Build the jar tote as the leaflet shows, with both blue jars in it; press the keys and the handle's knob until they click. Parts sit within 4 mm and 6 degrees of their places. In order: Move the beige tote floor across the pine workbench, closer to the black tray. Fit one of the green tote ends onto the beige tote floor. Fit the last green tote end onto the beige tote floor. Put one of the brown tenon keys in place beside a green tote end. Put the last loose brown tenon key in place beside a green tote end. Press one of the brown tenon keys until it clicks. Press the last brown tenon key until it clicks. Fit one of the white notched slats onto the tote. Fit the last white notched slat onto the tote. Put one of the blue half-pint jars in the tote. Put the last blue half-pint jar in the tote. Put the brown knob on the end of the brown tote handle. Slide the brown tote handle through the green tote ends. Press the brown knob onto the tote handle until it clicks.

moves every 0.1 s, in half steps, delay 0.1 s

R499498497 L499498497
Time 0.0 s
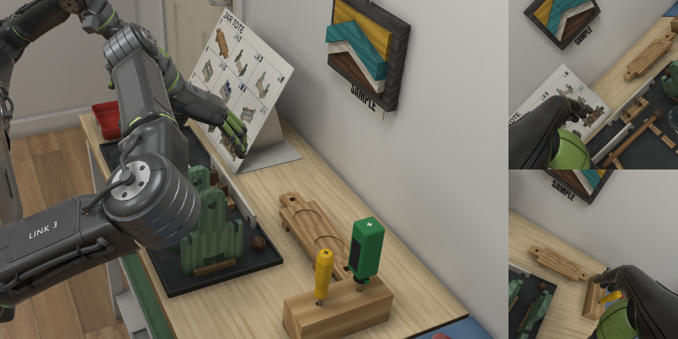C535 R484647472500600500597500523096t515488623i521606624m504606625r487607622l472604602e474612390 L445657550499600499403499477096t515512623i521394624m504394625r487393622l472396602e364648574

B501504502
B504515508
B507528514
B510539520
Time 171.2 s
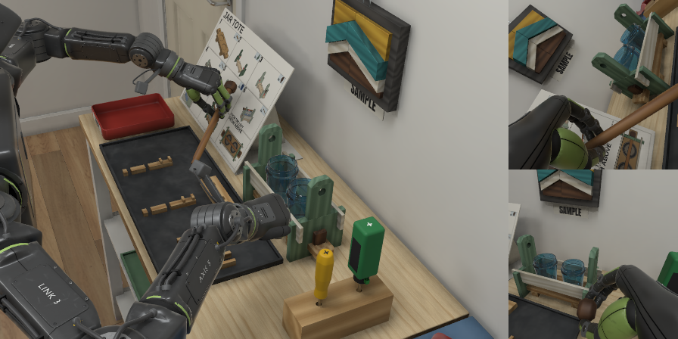C535 R509689472491582557590482539024t516527624i523567625m507564625r490543556l478542551e463655363 L485692580539591516412532534010t515467624i524442626m507441625r490458556l478459551e372658602

L510486520485466495500e506500500
L510486520487466496500t503480493i498510496r500499500e508500501
L510486520487466494500
L511488518487466494500
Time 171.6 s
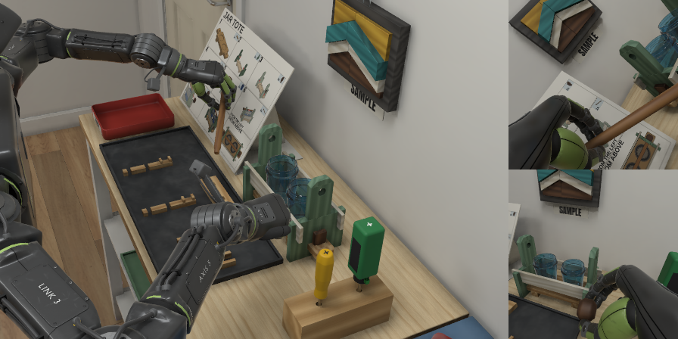C535 R509689472491582557590482539024t516527624i523567625m507564625r490543556l478542551e463655363 L488689585538591516408538507010t515467624i524442625m507441625r490457556l478459551e374658602

L510488516487466494500
L508490513487466494500
L505492510487466494500
L504494508489470496500
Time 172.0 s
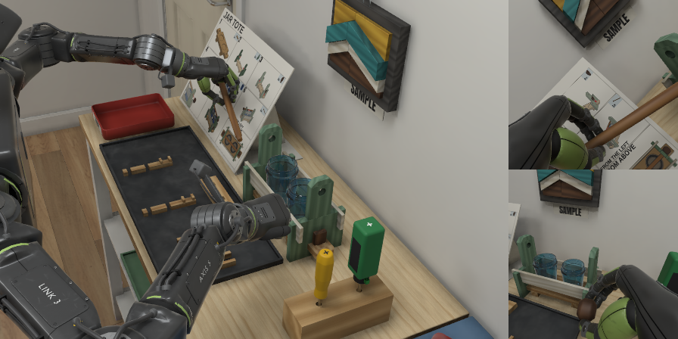C535 R509689472491582557590482539024t516527624i523567625m507564625r490543556l478542551e463655363 L490687588538591517411541480010t515467624i524442625m507441625r490457556l478459551e377660602

L501496504491476497500
L502496501493482496500
L505496497497486497500
L513498494498492499500
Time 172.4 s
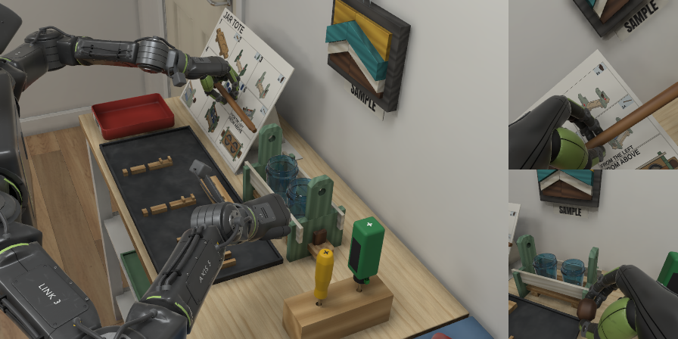C535 R509689472491582557590482539024t516527624i523567625m507564625r490543556l478542551e463655363 L491687589538591518417542463010t515467624i524442625m507441625r490457556l478459551e381663601

L520500492
L517500493500502500500
L508498496
hold
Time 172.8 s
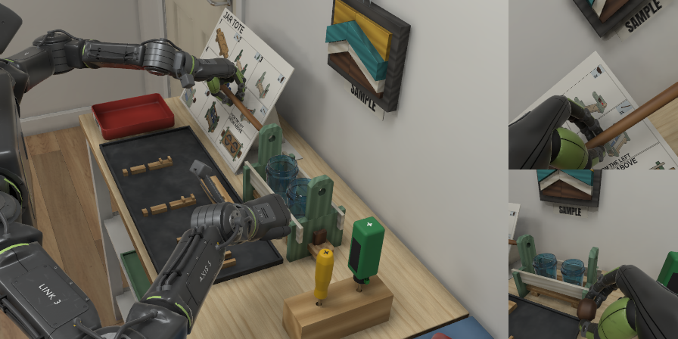C535 R509689472491582557590482539024t516527624i523567625m507564625r490543556l478542551e463655363 L494687588538591518418542461010t515467624i524442625m507441625r490457556l478459551e385664600

hold
hold
L503498492500498500500
L506498487502496501500
L507498485502496501500
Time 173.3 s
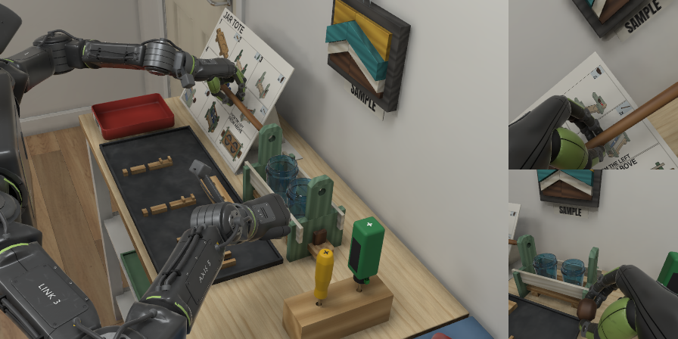C535 R509689472491582557590482539024t516527624i523567625m507564625r490543556l478542551e463655363 L495687588538591518418542461010t515467624i524442625m507441625r490457556l478459551e386665600

Rt500512497m500496498 L504498487
hold
hold
hold
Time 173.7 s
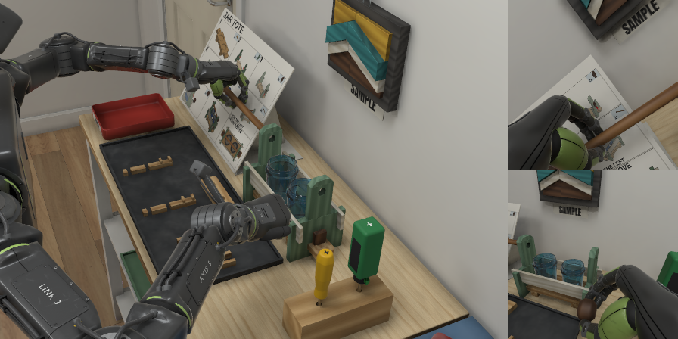C535 R509689472491582557590482539023t515527624i523567625m507564625r490543556l478542551e463655363 L496687585537591519418542460010t515467624i524442625m507441625r490457556l478459551e389665599

L501498492
L505498485
L506496483
L506496483
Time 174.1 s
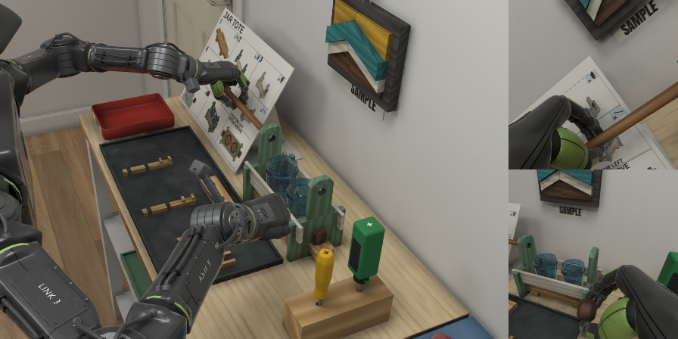C535 R509689472491582557590482539023t515527624i523567625m506564625r490543556l478542551e463655363 L497687584537591519418542460010t515467624i524442625m507441625r490457556l478459551e390666599

L506498483
Rt502512497m500497499 L506498483e516500495
L507496479503500499500e518498496
L509496478
